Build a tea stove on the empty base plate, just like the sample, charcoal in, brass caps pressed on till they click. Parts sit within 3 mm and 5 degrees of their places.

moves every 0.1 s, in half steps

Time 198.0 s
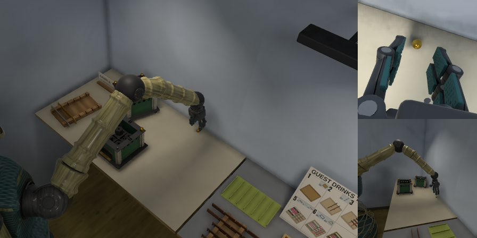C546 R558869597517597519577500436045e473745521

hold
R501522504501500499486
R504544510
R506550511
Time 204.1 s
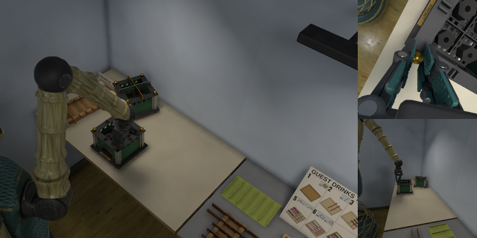C546 R456841530480597510543500590014e419690470

hold
hold
R499506501501500501500
R499510501
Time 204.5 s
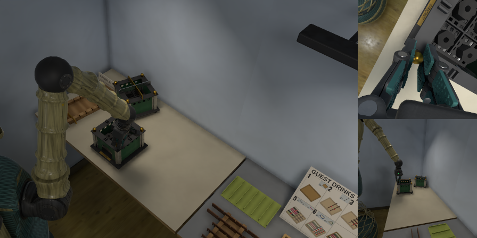C546 R456842530479597510543500590014e421690470

R500512500503500500500
R500512500
R499510499
R497510500
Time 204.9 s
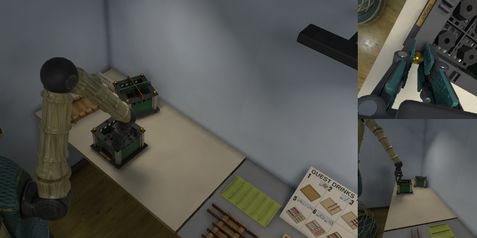C546 R456844530479597511543499590014e424690470

R499512501
R500514500
R500516500
R500516500
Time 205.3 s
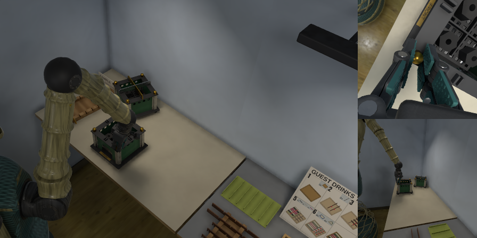C546 R456847530479597511543499590014e427691471

R500518500500500500500e510508513
hold
R500518500
R500516500
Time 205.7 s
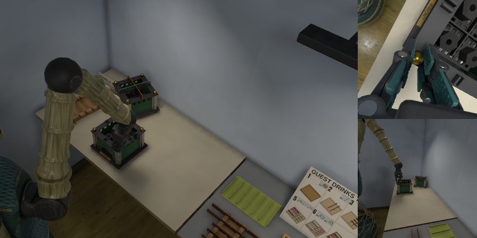C546 R456847530479597512543499590015e427691472

R500504500
R499494501
R499490501
hold
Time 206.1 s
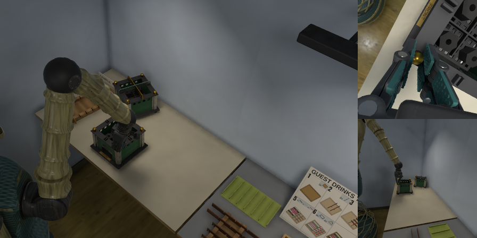C546 R456847530479597511543499590014e425691471

hold
hold
R500498500
R500502500501500501517
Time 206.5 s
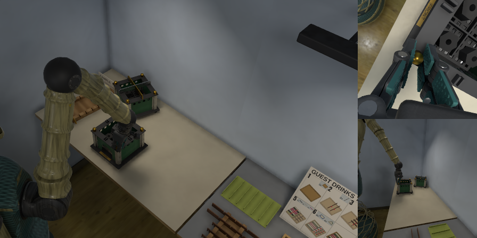C546 R456847530479597511543499590014e426691472

R500502500
hold
hold
R499496499
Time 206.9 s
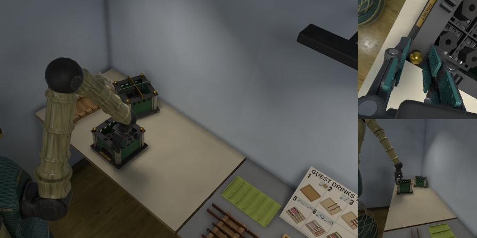C546 R456847530478597512543499590032e427691471

R499474499e469492489
R494450503499500499500e433488488
R471444527499502496500e410490501
R446456556499506496500e403498517
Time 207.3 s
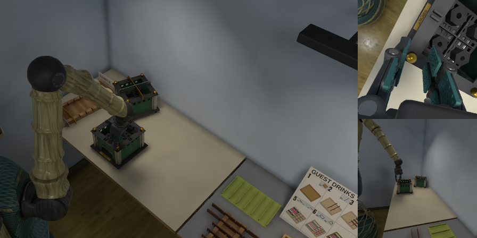C546 R453838533480597511544499590032e414689470

R432476573496508496500e407508532
R428494575496510496500e416516541
R426502576499510496500e420520545
R422506578499510496500e423524545
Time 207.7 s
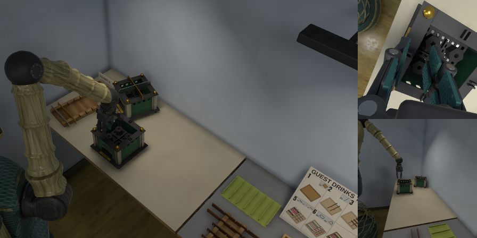C546 R435836551485598510551499586032e394693478

R422510580499508496500e426530545
R423512579499508496500e426534545
R425514578497510497500e447528538
R423514576497510497500e485518530
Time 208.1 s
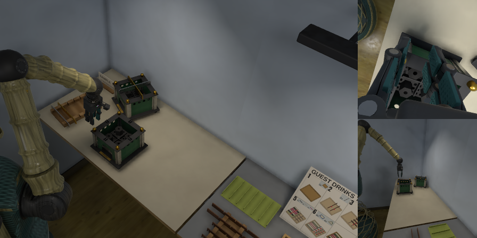C546 R418839568489599508556500583032e377700488

R426516576497510497500e509512528
R428516577499510496500e503516534
R425516578499510496500e501520540
R422518578497510497500e509522542
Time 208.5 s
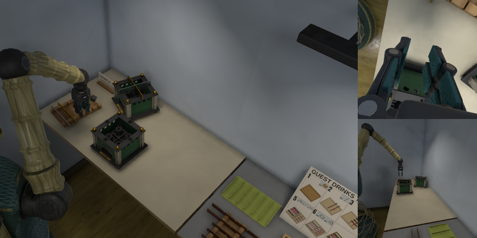C546 R401842585494600506562499578032e376704496

R425520578497508497500e515526548
R429524576497508497500e512530551
R428526577499510496500e502536555
R426530576499510496500e505542558
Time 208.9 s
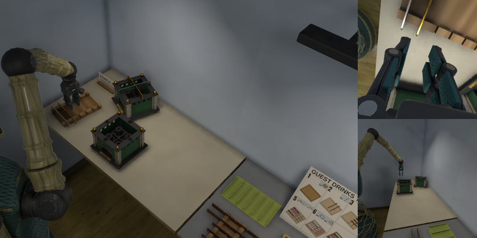C546 R386847600497600503567500574032e377711507

R428534575497508497500e502548561
R433542572497508497500e500554564
R439554566497508497500e491560564
R446564556499508499500e497562564
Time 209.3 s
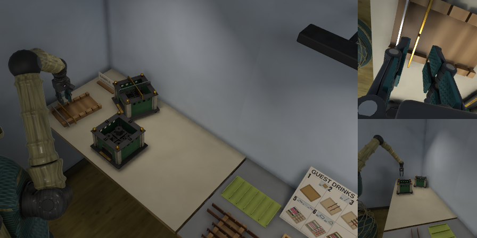C546 R369859617500600499572500570032e375723521

R464562537e502550549
R485550519501502499500e500534531
R496526507e499518516
R497508500501500501500e500504503
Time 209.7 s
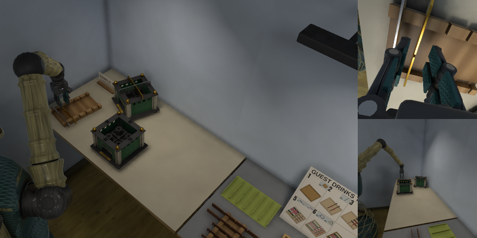C546 R365867621501600499573500568032e375732529

hold
hold
hold
hold
R503534500500500500490
